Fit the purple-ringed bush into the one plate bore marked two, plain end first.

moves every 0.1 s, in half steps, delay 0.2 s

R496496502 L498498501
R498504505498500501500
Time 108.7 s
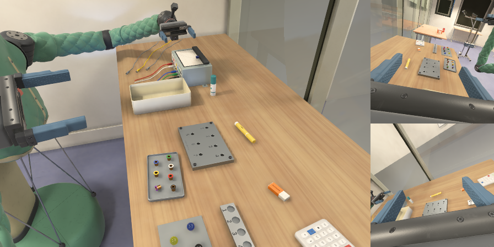C536 R452556350588507547544527414110e387675313 L492589522530507405405501470110e378627643

R503518510496498502487
R509542518493496504500 L496496502
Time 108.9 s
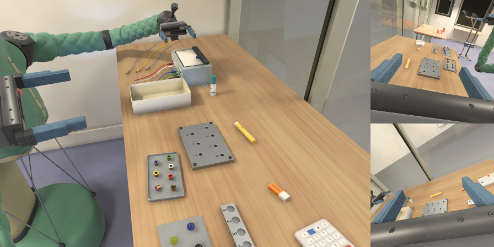C536 R452556350588508547544527414110e386675313 L492589522530507405405501470110e378627643

R513568527487494506477
R516584532484492508500
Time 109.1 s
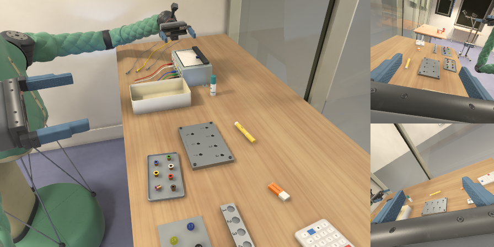C536 R452559351587509548545526414108e386676313 L492589522530507405405501470110e378627643

R518590536483490511490e466548526
R518594536483490511500e464546527
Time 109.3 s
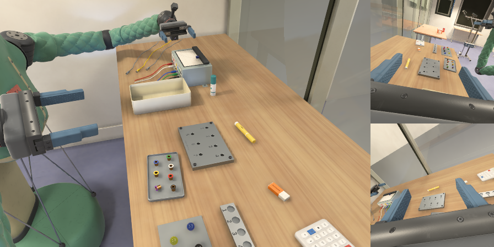C536 R455570355585515550547521414087e381683317 L492589522530507405405501470110e378627643

R520596537482492509489e461544524
R520598537482492509500e457540521
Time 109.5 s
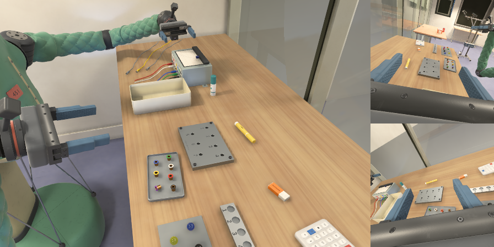C536 R457578358583520552549519415077e379685318 L492589522530507405405501470110e378627643

R518594536483490511490e459532516
R518598536481490512500e458530514
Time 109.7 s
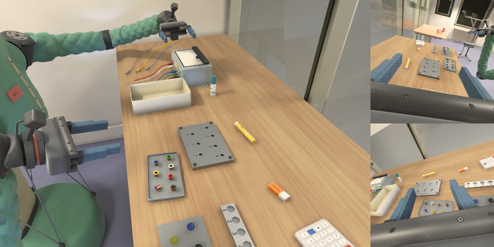C536 R460591363580528553551514415066e373693322 L492589522530507405405501470110e378627643

R519596533481492512489e461526512
R519594533483492511500
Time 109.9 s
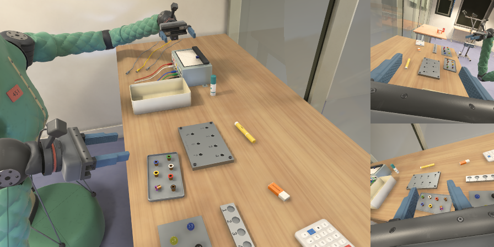C536 R462602367577535554554510416056e368696324 L492589522530507405405501470110e378627643

R520596535482490509493
R518592531484492508500
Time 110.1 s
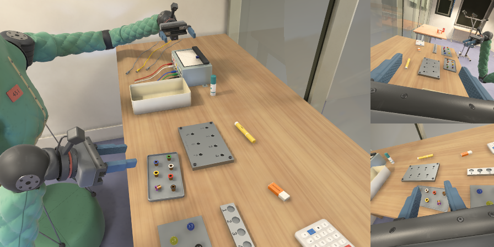C536 R464613370574542554556507418045e363699325 L492589522530507405405501470110e378627643

R516590528487494509495
R516584523488494508500e473518513
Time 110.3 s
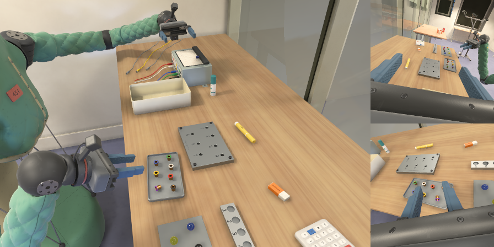C536 R466621373571546553558504419038e361700325 L492589522530507405405501470110e378627643

R514576520491494504500e478520518
R512560514493496504500e480516514
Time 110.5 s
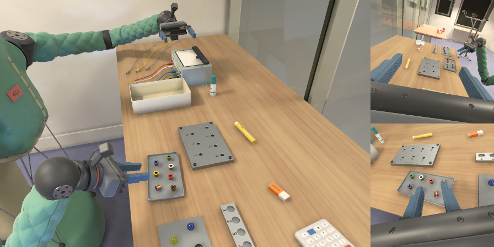C536 R468631376568551553560502420033e357702326 L492589522530507405405501470110e378627643

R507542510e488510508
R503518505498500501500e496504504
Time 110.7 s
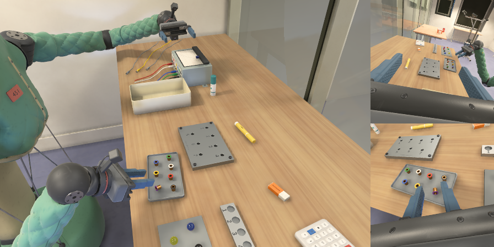C536 R470641378566554552562500421033e352705329 L492589522530507405405501470110e378627643

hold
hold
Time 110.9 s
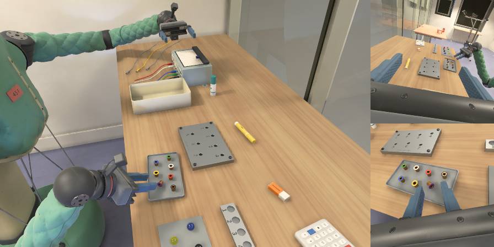C536 R471643379566554552562500421033e351705329 L492589522530507405405501470110e378627643

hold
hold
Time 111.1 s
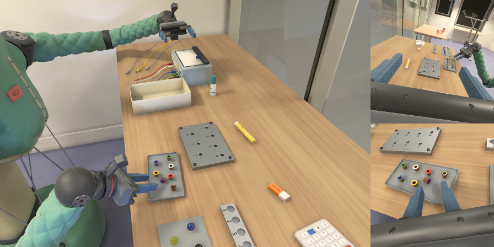C536 R471643379566554552562500421033e351705329 L492589522530507405405501470110e378627643

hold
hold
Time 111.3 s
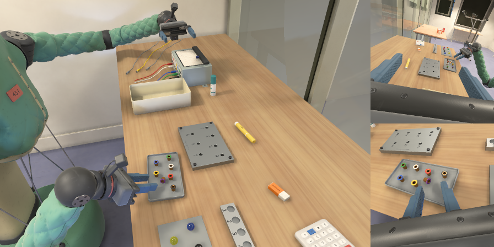C536 R471643379566554552562500421033e351705329 L492589522530507405405501470110e378627643

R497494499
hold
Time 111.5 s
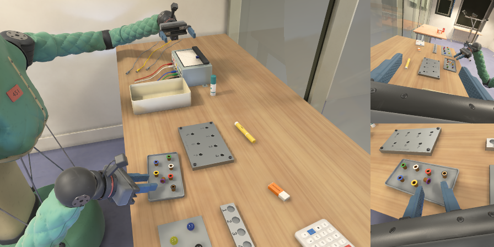C536 R471643379566554552562500421033e351705329 L492589522530507405405501470110e378627643

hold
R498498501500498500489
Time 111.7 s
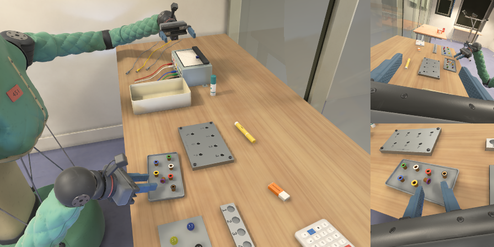C536 R471643379566554552562500421033e351705329 L492589522530507405405501470110e378627643

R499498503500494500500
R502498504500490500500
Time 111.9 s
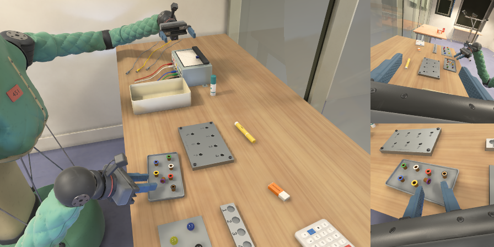C536 R470643379566554552562500421033e351705329 L492589522530507405405501470110e378627643

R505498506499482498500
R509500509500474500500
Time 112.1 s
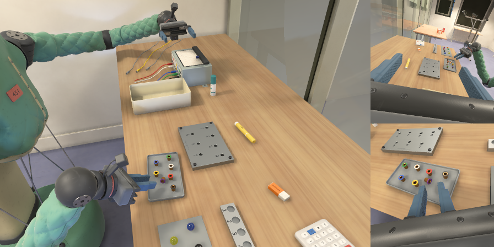C536 R471643380564555555565500424022e352704328 L492589522530507405405501470110e378627643

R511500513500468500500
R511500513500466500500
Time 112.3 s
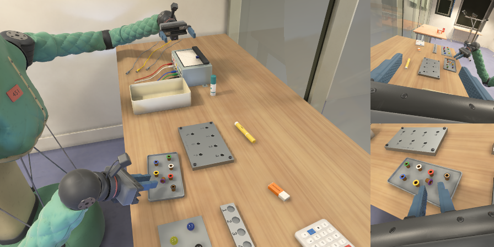C536 R472643381558555560572500431022e354703327 L492589522530507405405501470110e378627643

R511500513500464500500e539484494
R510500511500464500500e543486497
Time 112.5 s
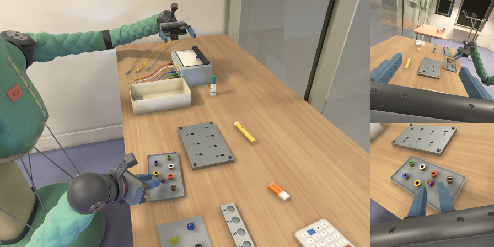C536 R473644382550555567580500440022e357700325 L492589522530507405405501470110e378627643

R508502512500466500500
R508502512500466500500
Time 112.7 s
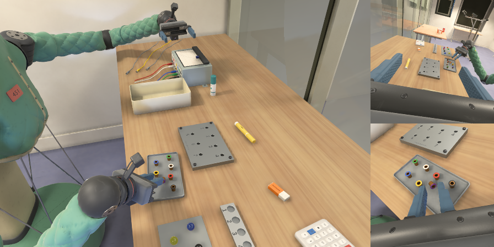C536 R475644383540555573588500452022e362699325 L492589522530507405405501470110e378627643

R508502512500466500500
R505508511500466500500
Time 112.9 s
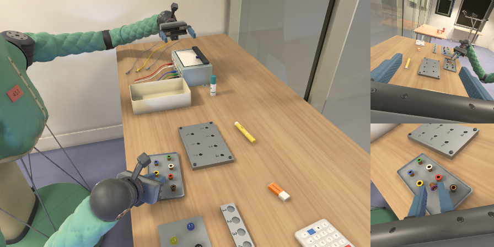C536 R476645385530555578593500464022e366697324 L492589522530507405405501470110e378627643

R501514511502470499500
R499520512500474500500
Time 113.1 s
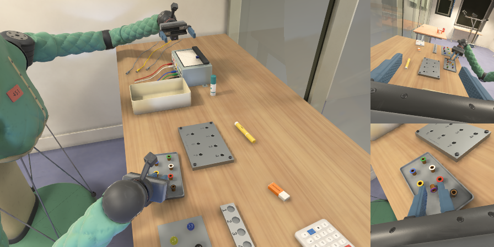C536 R477646386520555581597500477022e370695323 L492589522530507405405501470110e378627643

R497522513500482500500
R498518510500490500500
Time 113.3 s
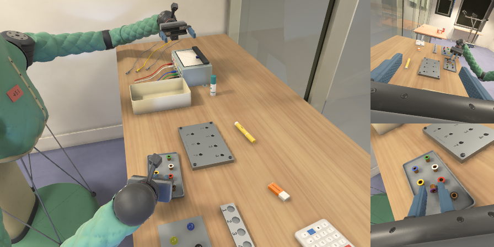C536 R477648387511554583599500486022e372694323 L492589522530507405405501470110e378627643

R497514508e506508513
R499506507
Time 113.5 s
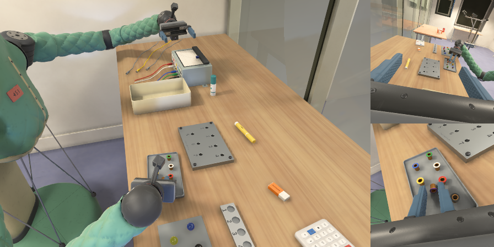C536 R477650388509554584599500490022e372694323 L492589522530507405405501470110e378627643

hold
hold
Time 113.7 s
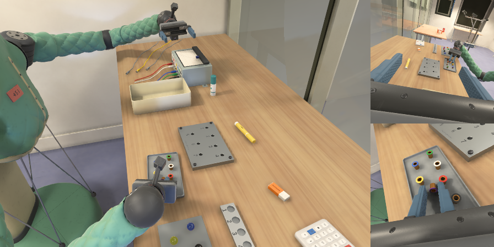C536 R477652389507554584600500491022e372695325 L492589522530507405405501470110e378627643

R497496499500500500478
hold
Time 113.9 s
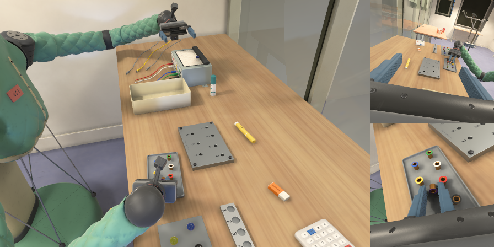C536 R477652389508554584600500491022e372695325 L492589522530507405405501470110e378627643

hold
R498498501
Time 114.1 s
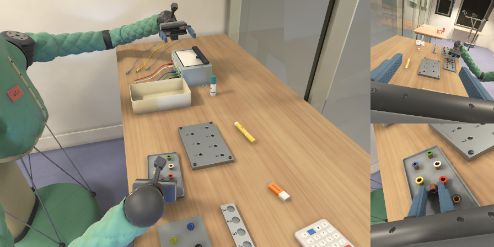C536 R477652389507554584600500491015e372695325 L492589522530507405405501470110e378627643

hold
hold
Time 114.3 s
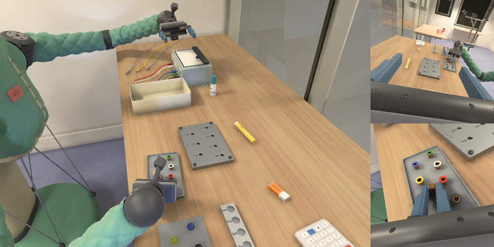C536 R477652389507554584600500491015e372695325 L492589522530507405405501470110e378627643

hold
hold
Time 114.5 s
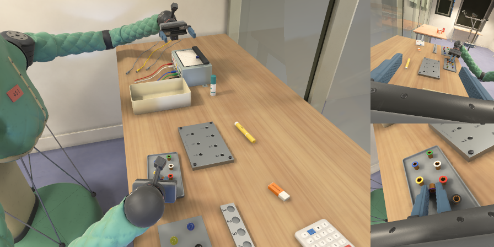C536 R477652389507554584600500491015e372695325 L492589522530507405405501470110e378627643

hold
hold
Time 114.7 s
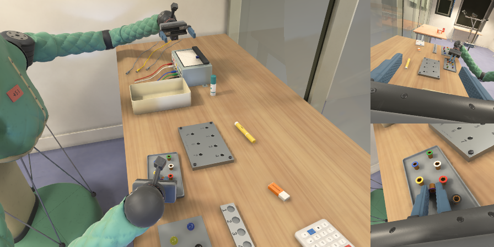C536 R477652389507554584600500491015e372695325 L492589522530507405405501470110e378627643

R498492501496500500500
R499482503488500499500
